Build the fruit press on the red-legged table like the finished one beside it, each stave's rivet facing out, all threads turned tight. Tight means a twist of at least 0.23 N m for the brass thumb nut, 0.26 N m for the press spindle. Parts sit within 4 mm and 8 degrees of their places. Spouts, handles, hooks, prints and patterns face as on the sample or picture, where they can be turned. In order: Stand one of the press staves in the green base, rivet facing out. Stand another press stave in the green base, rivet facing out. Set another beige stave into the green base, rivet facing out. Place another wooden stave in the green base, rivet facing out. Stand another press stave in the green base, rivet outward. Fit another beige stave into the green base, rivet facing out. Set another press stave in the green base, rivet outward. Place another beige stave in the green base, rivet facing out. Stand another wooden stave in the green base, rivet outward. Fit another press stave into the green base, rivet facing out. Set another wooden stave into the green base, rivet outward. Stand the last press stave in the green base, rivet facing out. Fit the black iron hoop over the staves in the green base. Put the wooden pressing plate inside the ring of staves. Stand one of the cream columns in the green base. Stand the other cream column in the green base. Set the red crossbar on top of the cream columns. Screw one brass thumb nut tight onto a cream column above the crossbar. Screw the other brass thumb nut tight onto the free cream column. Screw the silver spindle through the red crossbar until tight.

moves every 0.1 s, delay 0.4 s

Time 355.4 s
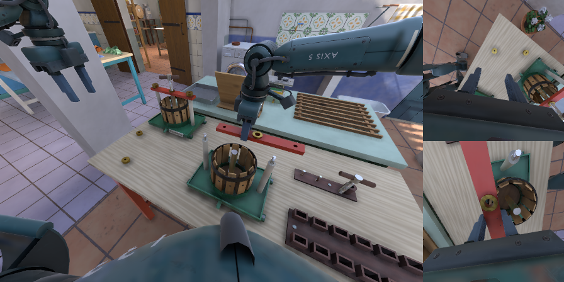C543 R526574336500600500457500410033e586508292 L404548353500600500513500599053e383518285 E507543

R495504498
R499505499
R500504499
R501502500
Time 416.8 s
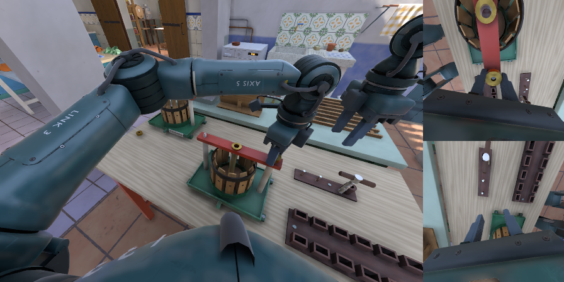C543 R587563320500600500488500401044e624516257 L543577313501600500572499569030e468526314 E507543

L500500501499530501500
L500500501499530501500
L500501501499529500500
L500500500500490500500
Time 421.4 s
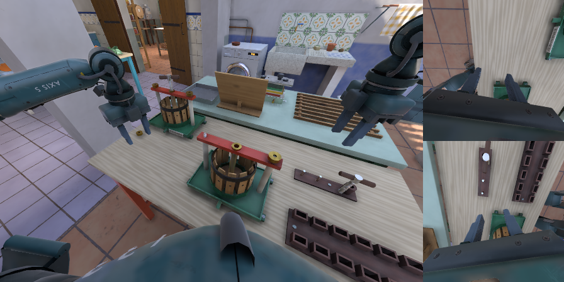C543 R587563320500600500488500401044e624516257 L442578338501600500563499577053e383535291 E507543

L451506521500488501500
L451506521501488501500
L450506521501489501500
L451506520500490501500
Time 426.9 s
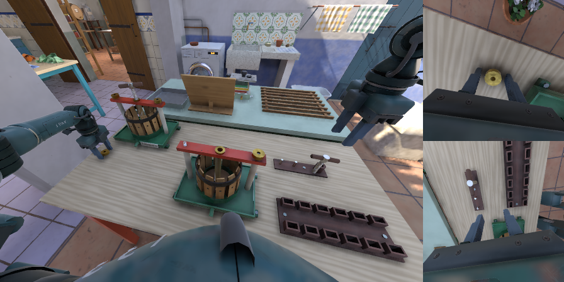C543 R587563320500600500488500401044e624516257 L374627366500600500513500599052e388554295 E507543

L499499499
L500489499500499500500
L502476499500496500500
L510465497500489500500
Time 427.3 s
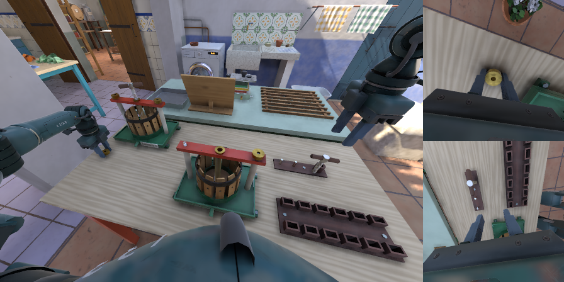C543 R587563320500600500488500401044e624516257 L374627367500600500512500599032e388554295 E507543

L520463494500481500500
L532466490500474500500
L541471486500469501500
L546476484500465501500
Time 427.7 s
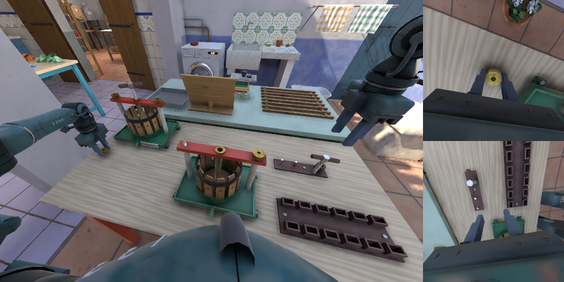C543 R587563320500600500488500401044e624516257 L374623366500600500510500600032e386552293 E507543

L548479484501462500500
L548480484501460500500e496491495
L547480484500459500500
L546480485500459500500
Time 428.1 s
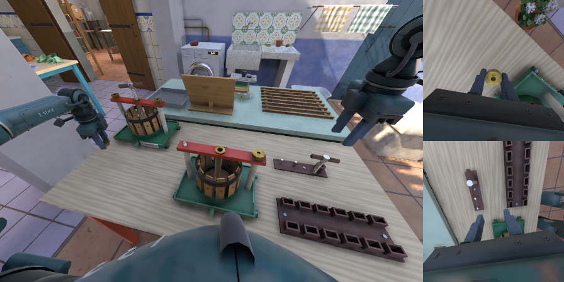C543 R587563320500600500488500401044e624516257 L387608362499600500475500597032e380546287 E507543

L546481485500458500500
L545482485500458501500
L544482486501458501500
L544482486501458500500
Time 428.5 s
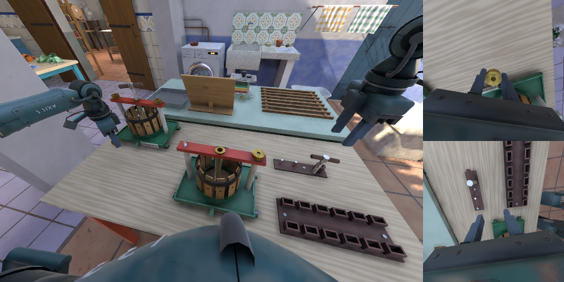C543 R587564320500600500488500401044e624516257 L407600355500600500427499568032e378543285 E507543

Re500501500 L544481486501459500500e511492514
L544481485500459500500e513491516
L545481485500458500500e516491518
L546481485500458500500
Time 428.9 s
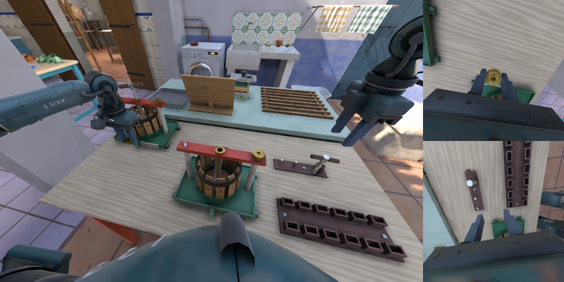C543 R587564320500600500488500401044e624516257 L426592348499600500401499514032e381542288 E507543

L547480485501459500500
L548479484501460500500
L548480484500461500500
L548480484500464500500
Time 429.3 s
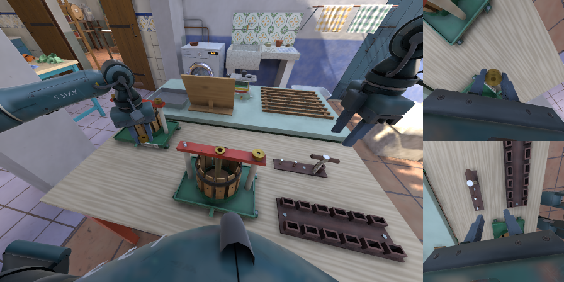C543 R587564320501600500488500401044e624516257 L445584341500600500410500456032e386538295 E507543

L548481484501468500500
L542484485500474500500e532483516
L534489488500480500500e525481510
L521498493500488499500e514485504
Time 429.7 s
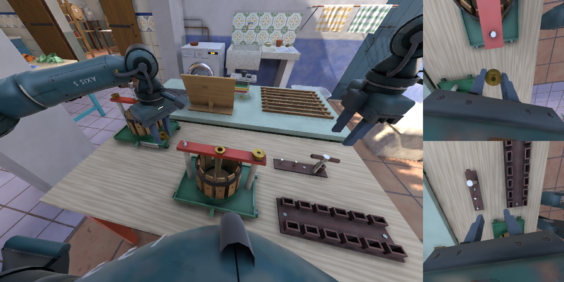C543 R587563320501600500488500401044e624516257 L465575334500600500449500414032e397533304 E507543

L510505497500494499500e506492501
L503506500
L501505500
L500504500
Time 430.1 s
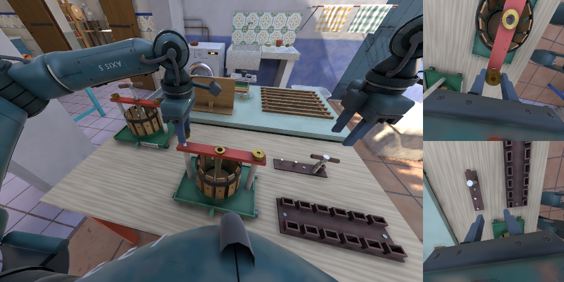C543 R587563320500600500488500401044e624516257 L482569328499600500486500401032e410526311 E507543

L499503500
L499502500
hold
hold
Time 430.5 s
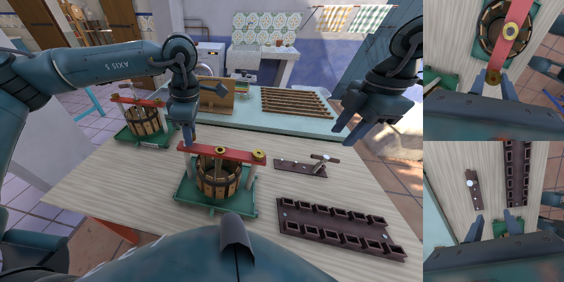C543 R587564320500600500488500401044e624516257 L485571327500600500491500400032e412525311 E507543

L500500500
hold
hold
L499500500
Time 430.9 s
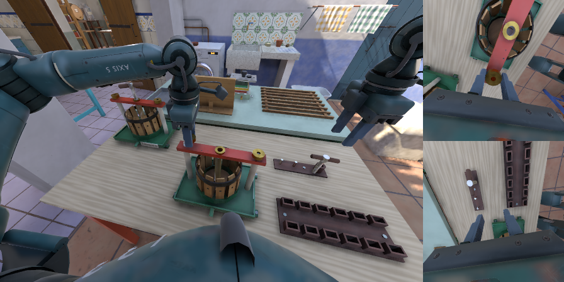C543 R587564320500600500488500401044e624516257 L485572327500600500491500400032e412525311 E507543

L497500501
L496500501
L495500501
L495500501
L495500501
L496500501
L496500501
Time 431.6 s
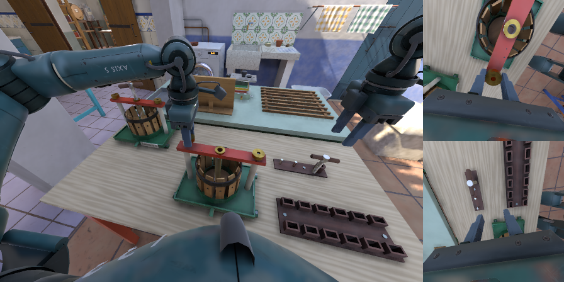C543 R587564320500600500488500401044e624516257 L484572327500600500491500400032e411526311 E507543

L495500500
L495500500
L497500501
L499501501
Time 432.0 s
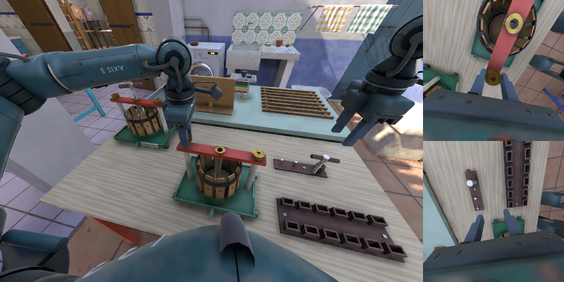C543 R587564320500600500488500401044e624516257 L482572328500600500491500400032e409526310 E507543

L500502500
L500502500
L500502500
L500504500
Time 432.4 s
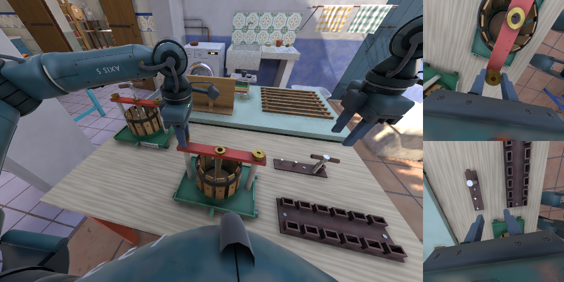C543 R587563320500600500488500401044e624516257 L480572328500600500491500400032e408526310 E507543

L500505500
L500506500
L500506500
L500505500
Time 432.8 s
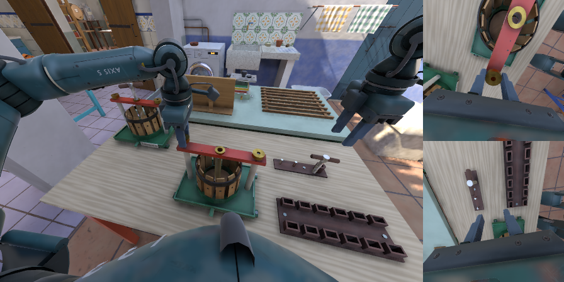C543 R587564320500600500488500401044e624516257 L480573328500600500491500400032e408527310 E507543

L500506500
L500507500
L500500500
hold
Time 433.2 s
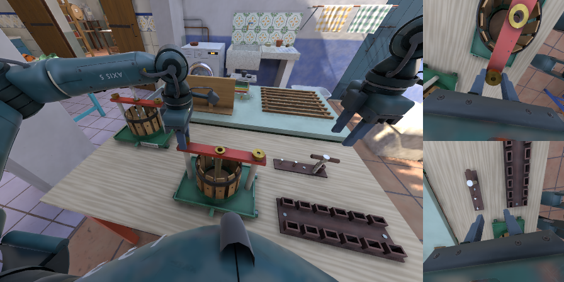C543 R587563320500600500488500401044e624516257 L480575328500600500491500400032e408528310 E507543

hold
hold
hold
hold
L500500500500523500500
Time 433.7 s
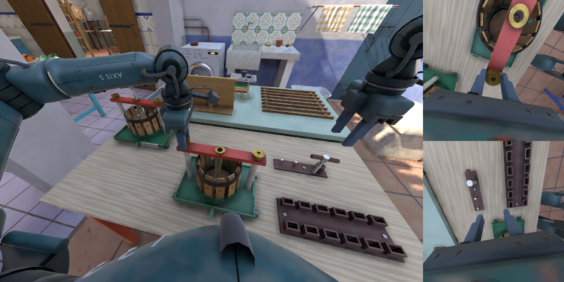C543 R587564320500600500488500401044e624516257 L480575328500600500491500400032e408528310 E507543

L500500501500546500500
L500500501499555500500
L500500501499556500500
L500500501499556500500
L500500502499556500500
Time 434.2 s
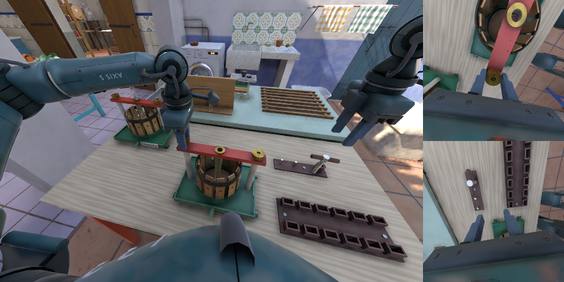C543 R587563320500600500488500401044e624516257 L480575328500600500479500402032e408528310 E507543

L501500502499556500500
L501500502499556500500e501502501
L502500501499556500500
L502500501499556500500
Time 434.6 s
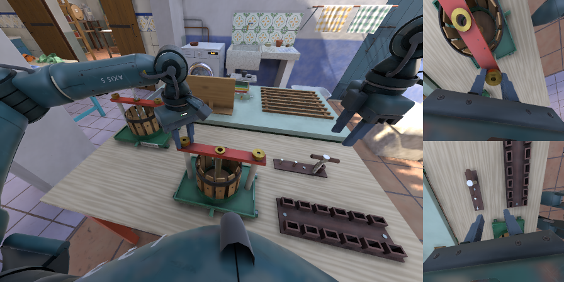C543 R587563320500600500488500401044e624516257 L480575328500600501415501448032e408531310 E507543

L502500501499557500500
L502500501499557500500
L502500501499556500500
L502500501499556499500
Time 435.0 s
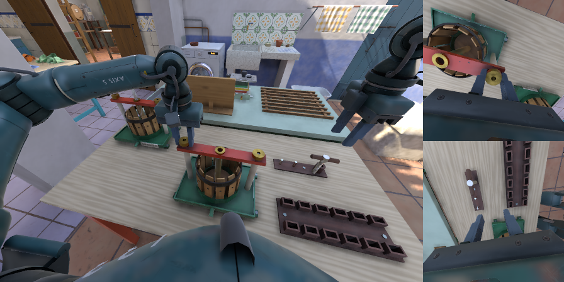C543 R587564320501600500488500401044e624516257 L480576328500600500401500517030e408533311 E507543

L502500501498556499500
L502500500498556499500e503500501
L502500500498557499500
L502500500498557500500
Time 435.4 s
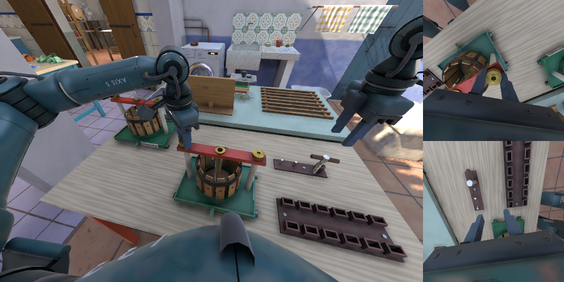C543 R587564320501600500488500401044e625516257 L480576328499600500446500584030e409535311 E507543

L502500500498556500500
L502500500498556500500
L502500500498557500500e501494500
L502500500498557501500
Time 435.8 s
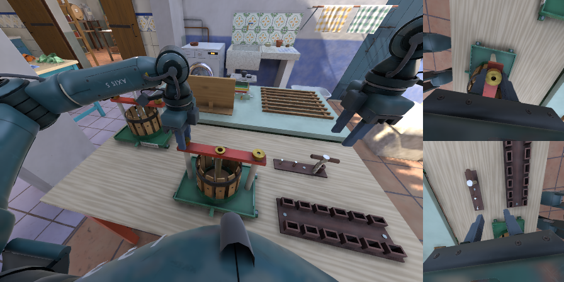C543 R587564320501600500488500401044e625516257 L481576328499600501524499597030e409536311 E507543

L502500500498556501500e503496501
L501500500498556501500
L501500500498556501500
L501500500498557501500
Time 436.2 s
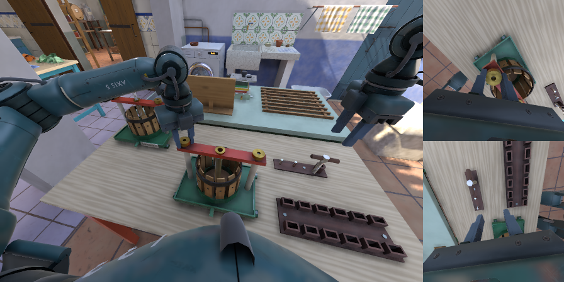C543 R587564320501600500488500401044e625516257 L480576328500600501592499538030e409536311 E507543

L501500500499557500500
L501501500499553500510
L501501500499533500500
L501500500499513500500
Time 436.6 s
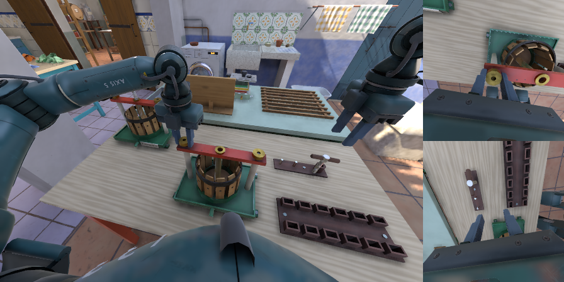C543 R587563320500600500488500401044e624516257 L480575328500600501591500459030e408536311 E507543

hold
L500500500500496500500
L500500500500478501500e500496500
L501500501500458501500
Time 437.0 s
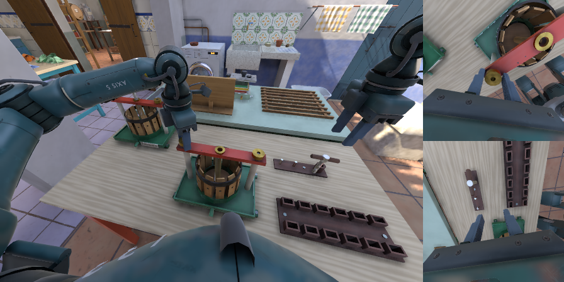C543 R587563320500600500488500401044e624516257 L480576328500600500543500410040e409538311 E507543

L501500501501448500500
L500501500501446500500
L499500500501446500500e499495499
L500500500501447500500
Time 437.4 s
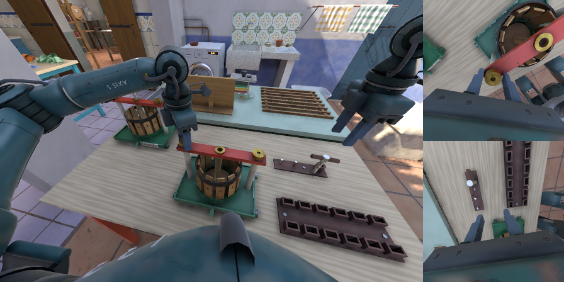C543 R587563320500600500488500401044e624516257 L480576328500600500546500411040e409537312 E507543

L500500500501447500500
L500500500501446500500
L500500500501446500500e500493499
L500500500500446500500
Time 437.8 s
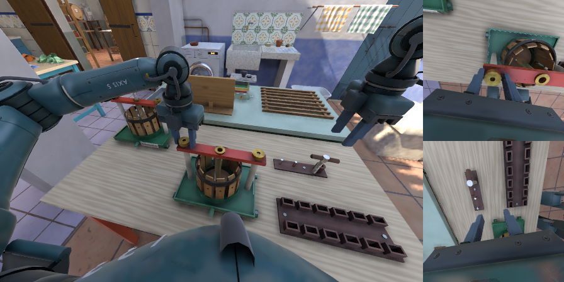C543 R587564320500600500488500401044e624516257 L481576328500600500597500476040e409536311 E507543

L500499500500446500500
L500500500501447501500
L500500500501447501500
L500500500501446500500
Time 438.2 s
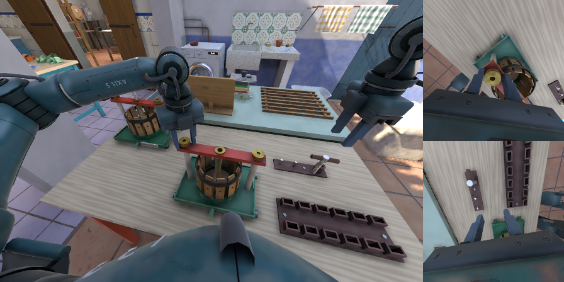C543 R587564320500600500488500401044e624516257 L481576328500600500586500551040e408534311 E507543

L500500500501446500500e500494499
L500500500501447500500
L501500500501447500500
L500500500501446500500
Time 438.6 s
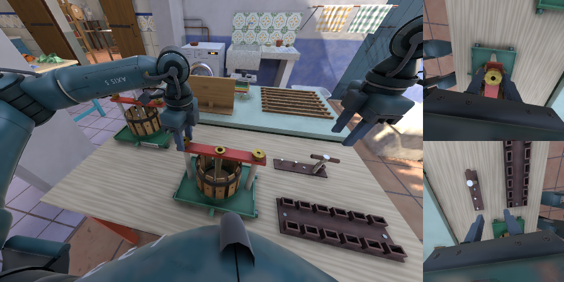C543 R587563320500600500488500401044e624516257 L481576328499600500525500597040e408533311 E507543

L500500500501446500500e500494499
L500500500501446500500
L500500500500446500500
L500500500500447500500
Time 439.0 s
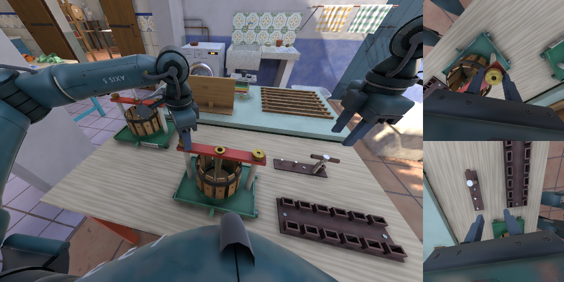C543 R587563320500600500488500401044e624516257 L481576328500600500449500586040e408531311 E507543

L500500500501447501500e501492499
L500500500501446501500
L500500500501446500500
L500500500501446500500
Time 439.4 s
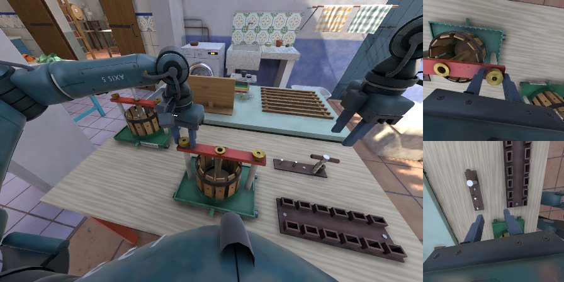C543 R587564320500600500488500401044e624516257 L481576328500600500403500524040e408529310 E507543

L500500500500447500500
L500500500500450500500e500492498
L500500500500468500500
L500499499500488500500
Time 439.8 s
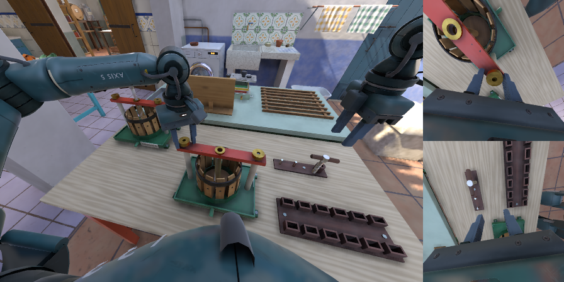C543 R587564320500600500488500401044e624516257 L481576328500600500414500449040e408526310 E507543

L500500500
hold
hold
hold
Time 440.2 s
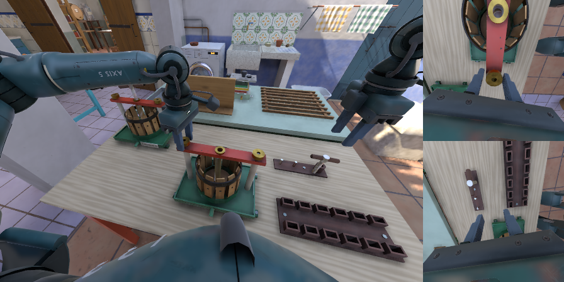C543 R587564320500600500488500401044e624516257 L481576328500600500464500407040e408524309 E507543

L500500500500500500460
hold
hold
hold
L501500501500512500500
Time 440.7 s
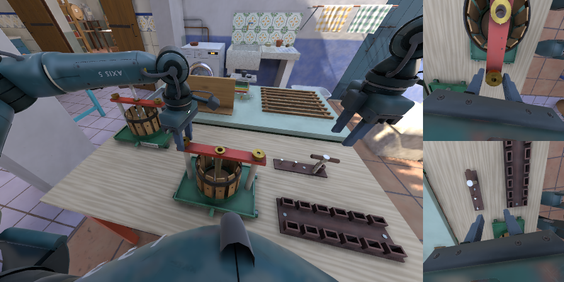C543 R587564320500600500488500401044e624516257 L481576328500600500465500406040e408524309 E507543

L501500501500533500500
L501500501500548500500
L501500501499553500500
L501500501499554500500
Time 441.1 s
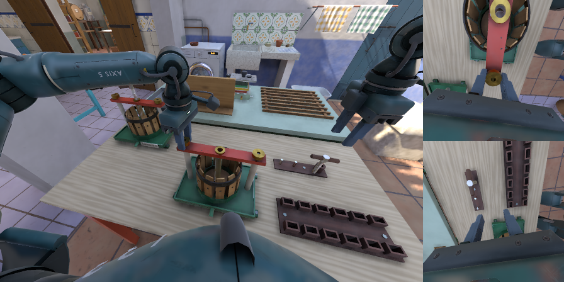C543 R587563320500600500488500401044e624516257 L481576328500600500464500407030e408524309 E507543

L501500501499554500500
L501500501498554500500
L501500501498554500500
L502500501499554501500e503502502
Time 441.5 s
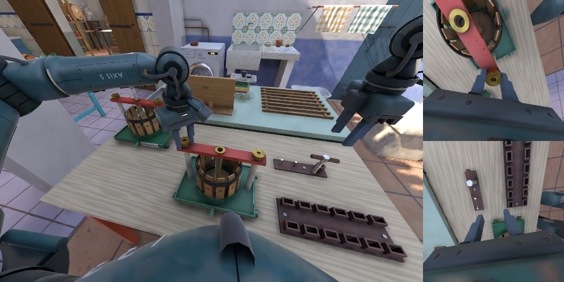C543 R587563320501600500488500401044e625516257 L481576328500600500413500450030e408526310 E507543

L502500501499555501500
L502500500499555500500
L502500500499554500500
L502500500499554500500
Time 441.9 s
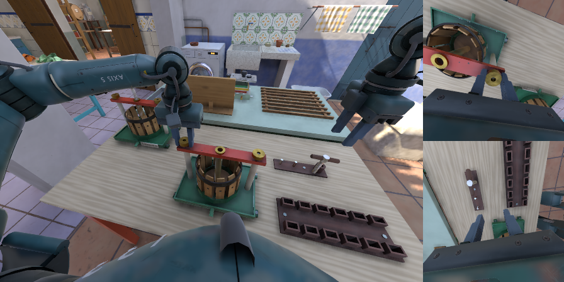C543 R587563320501600500488500401044e625516257 L480576328500600500401500516030e408529310 E507543

L502500500499555500500
L502500500499555500500
L502500500498554500500e502500501
L502500499498554500500
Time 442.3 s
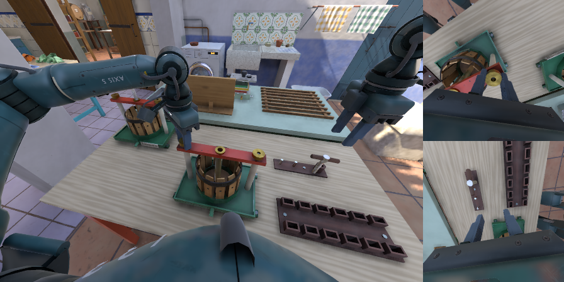C543 R587563320501600500488500401044e625516257 L480576328499600501449499586030e408531310 E507543

L502500499498555500500
L502500499498555500500
L502500499498554500500
L502500499497554501500
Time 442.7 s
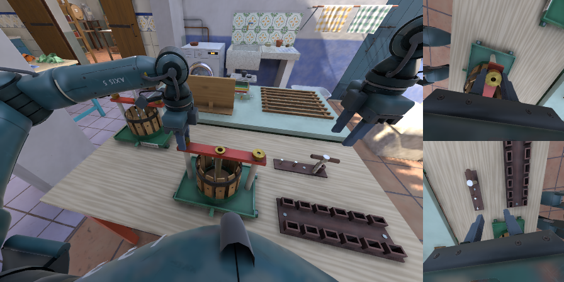C543 R587563320501600500488500401044e625516257 L480576328499600501525499597030e408532311 E507543

L501500499497555501500
L501500499498555501500
L501500499498554501500
L501500499498554501500e502500501
